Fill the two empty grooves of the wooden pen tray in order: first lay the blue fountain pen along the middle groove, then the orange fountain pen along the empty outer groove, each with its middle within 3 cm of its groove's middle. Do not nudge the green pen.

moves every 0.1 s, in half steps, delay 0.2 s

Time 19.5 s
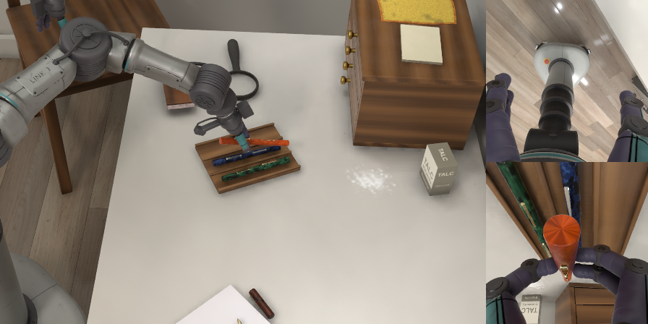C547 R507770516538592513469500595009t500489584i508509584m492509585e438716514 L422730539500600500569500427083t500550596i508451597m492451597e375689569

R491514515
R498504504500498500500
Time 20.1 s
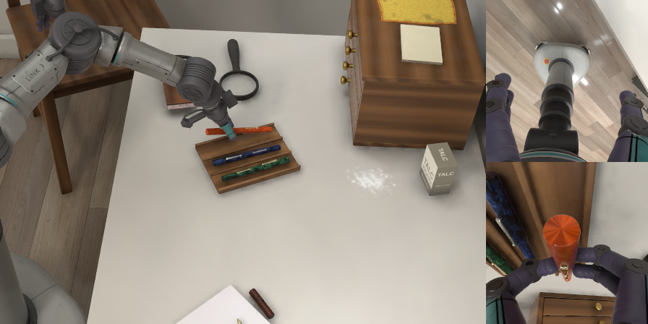C547 R502774525537592516460500592009t500489584i508509584m492509585e434716517 L422730539500600500569500427083t500550596i508451597m492451597e375689569

R500510500503498492500
R498512500505498492500e500494500
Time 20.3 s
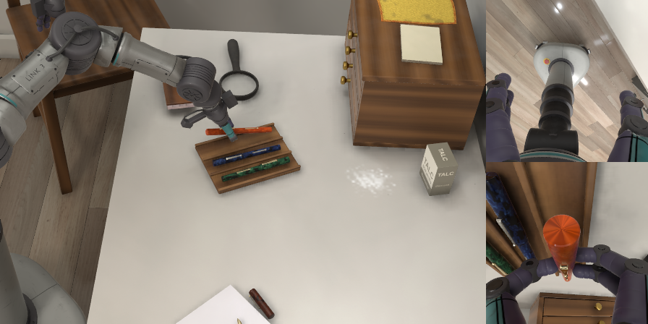C547 R502774525537592516460500592009t500489584i508509584m492509585e434716517 L422730539500600500569500427083t500550596i508451597m492451597e375689569

R498510500505496490500e502486498
R500512498503496490500e506494498
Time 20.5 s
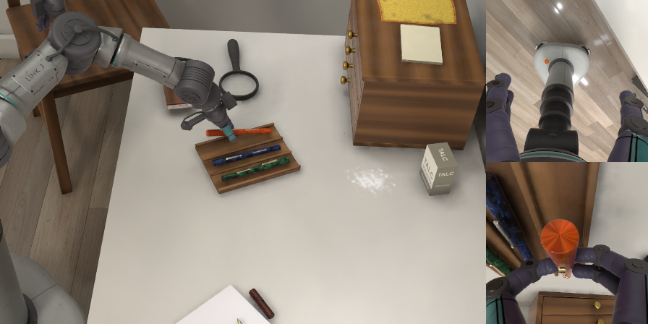C547 R502776525540590518459500591009t500488584i508509584m492508585e433715517 L422730539500600500569500427083t500550596i508451597m492451597e375689569

R500516498503496492500e504500498
R498516500502498494500e504500498
